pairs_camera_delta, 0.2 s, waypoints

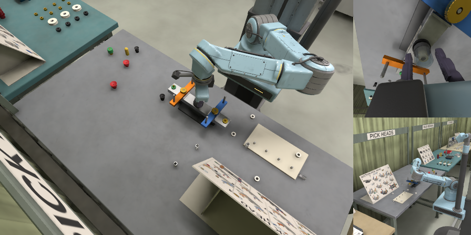R 86 -91 839, -2 50 87, 0 87 -50, 44. Base. Camera 775, 1 -50 -86

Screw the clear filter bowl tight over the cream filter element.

position x=-11 y=+2 z=-1 rotation rx=+0.2 ry=-12.9 rz=-23.1 | base forward=+0 left=+0 turn_left=+0.0
